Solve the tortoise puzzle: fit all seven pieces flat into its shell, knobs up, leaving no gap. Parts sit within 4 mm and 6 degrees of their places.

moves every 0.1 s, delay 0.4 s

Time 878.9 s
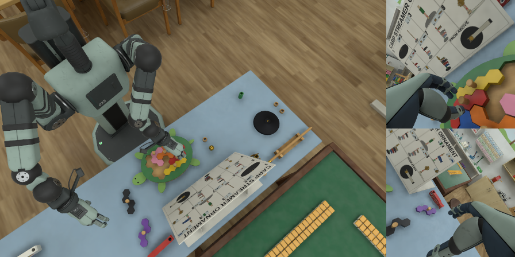C568 R421713258500600501575500434077t513494604i520581605m505585605r492533556e387634331 L484753321506600503412504548024t513479605i520442605m506442605r492467555e466654376

R536538481499481500500t500511500i500495500m500489500 L543483542499502502500
R530534484499485499500t500503500i500496500m500495500 L539485539499502502500
R520532489499490499500t500503500m500496500 L533487534e517506545
R511529494499494499500t500499500m500499500 L526490527500501501500
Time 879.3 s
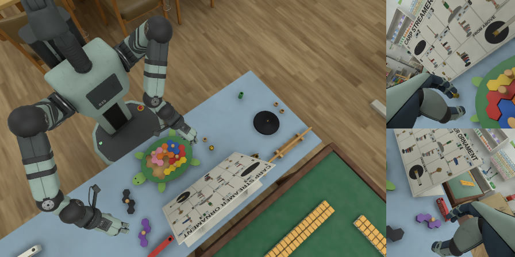C568 R438730249499600501591501459047t513509605i520566606m505570605r492533556e394645310 L500739335504600501414502551026t513480605i520441605m506441605r492467555e476645398

R504523498t500508499i500495499m500495499r500501499 L519492519
R500516500500499500500t500501500i501500500m500499500r500501500 L513494513
R499508501t500503500i500499500m500498500 L507496507
Rt500499500i500502500m500502500r500500501
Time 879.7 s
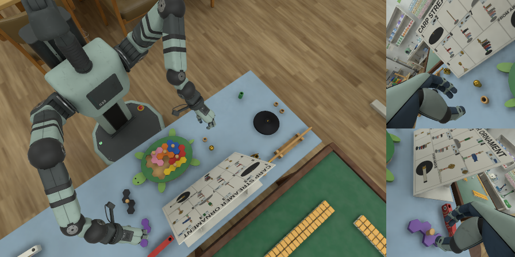C568 R451744242500600500598500479031t513517605i520560606m505561605r492533556e399662295 L515733349501600500416501554026t513480605i520441605m506441605r492467555e485645421

Rm500501500
hold
hold
hold
